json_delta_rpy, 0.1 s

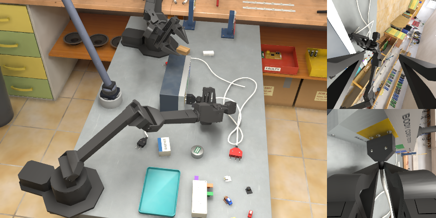R 383 51 69, -51 74 -43, -8 46 89, 8. L 281 129 258, 83 -41 -38, 48 15 87, 66. Camera 597 -1066 1107, -23 68 -69, 95 31 -1

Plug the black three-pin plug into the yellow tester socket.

{"right": {"position": {"x": -2.2, "y": -0.3, "z": 0.0}, "rotation": {"roll": 0.0, "pitch": 0.1, "yaw": 0.2}, "grip": 0.06}}
